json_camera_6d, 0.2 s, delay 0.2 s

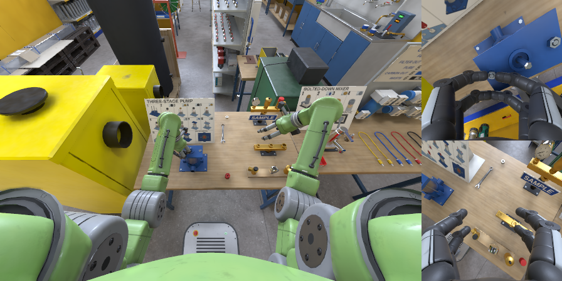R 281 -52 671, -28 16 95, 82 -47 33, 86, tips 19 -51 147, 18 51 147, -18 51 147, -18 -50 147. L -165 72 763, 0 57 82, 86 43 -29, 9, tips 18 12 130, 18 -13 131, -18 -5 129, -18 5 128. Base. Head 0 55. Camera 809, 0 -57 -82
{"right": {"position": [0.281, -0.052, 0.671], "rotation": [-0.496, -0.868, 0.000, 0.821, -0.469, 0.326], "gripper": 0.086, "thumb": [0.019, -0.051, 0.147], "index": [0.018, 0.051, 0.147], "middle": [-0.018, 0.051, 0.147], "ring": [-0.018, -0.050, 0.147]}, "left": {"position": [-0.165, 0.072, 0.763], "rotation": [0.518, -0.701, 0.490, 0.855, 0.426, -0.295], "gripper": 0.009, "thumb": [0.018, 0.012, 0.130], "index": [0.018, -0.013, 0.131], "middle": [-0.018, -0.005, 0.129], "ring": [-0.018, 0.005, 0.128]}, "base": [0.000, 0.000, 0.000], "head": [0.001, 0.959]}

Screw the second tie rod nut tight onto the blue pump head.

{"right": {"position": [0.281, -0.052, 0.671], "rotation": [-0.496, -0.868, 0.000, 0.821, -0.469, 0.325], "gripper": 0.086, "thumb": [0.019, -0.051, 0.147], "index": [0.018, 0.051, 0.147], "middle": [-0.018, 0.051, 0.147], "ring": [-0.018, -0.051, 0.147]}, "left": {"position": [-0.172, 0.067, 0.768], "rotation": [0.905, -0.349, 0.242, 0.425, 0.743, -0.518], "gripper": 0.000, "thumb": [0.018, -0.002, 0.121], "index": [0.018, 0.010, 0.115], "middle": [-0.018, 0.014, 0.114], "ring": [-0.018, -0.014, 0.115]}, "base": [0.000, 0.000, 0.000], "head": [0.000, 0.959]}
